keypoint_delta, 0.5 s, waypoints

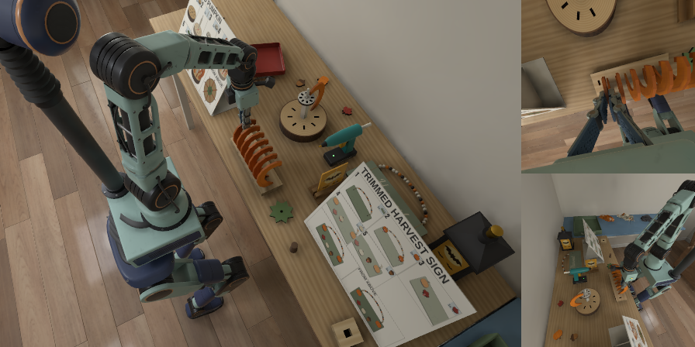R -50 912 700, 0 100 0, 45 0 -89, 5. Base. Camera 1061, 0 87 49, 100 0 0

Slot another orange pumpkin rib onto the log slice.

R523447520503501495493500502 B500500500
